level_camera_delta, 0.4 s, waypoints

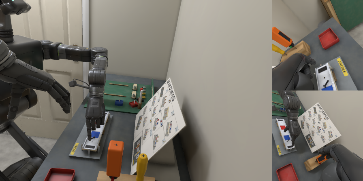R -214 266 393, 0 100 0, 84 0 54, 96, tips 15 -12 123, 21 106 124, 4 106 125, -13 107 122, -28 104 102. L -136 502 632, 0 100 0, -12 0 99, 71, tips 15 12 123, 15 -106 124, 6 -44 74, -10 -40 66, -22 -39 60. Base. Camera 593, 5 43 90, 99 -11 0

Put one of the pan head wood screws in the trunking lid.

R500500500t500500500 L504511501496486518477t500481496i500512501m500500500r500500500l500500500 B500500500
